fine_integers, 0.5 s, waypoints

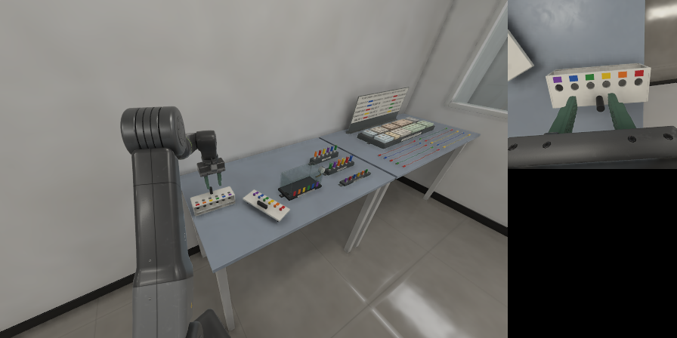R 537 -387 134, 0 0 -100, 27 96 0, 44. Base. Camera -102 -61 691, 62 -55 -56, -67 -74 0
53654,-38707,13416,-4278,-31074,-48,4430,0,0,0

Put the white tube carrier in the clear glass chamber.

56738,-38276,11715,-4414,-31085,6,4430,-1,0,0
